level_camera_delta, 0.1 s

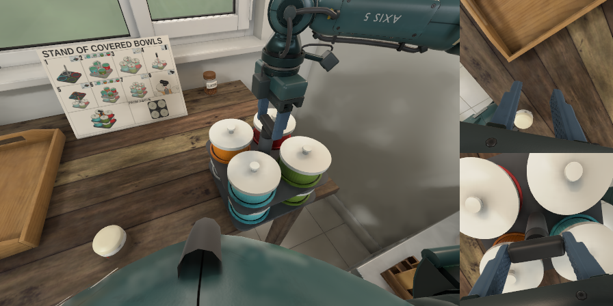R 88 265 330, 0 100 0, 32 0 -95, 64. L -465 239 215, 0 100 0, 39 0 92, 36. Base. Camera 487, 0 74 67, 100 0 0

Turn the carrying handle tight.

R499499500500525500512 L500500500 B500500500
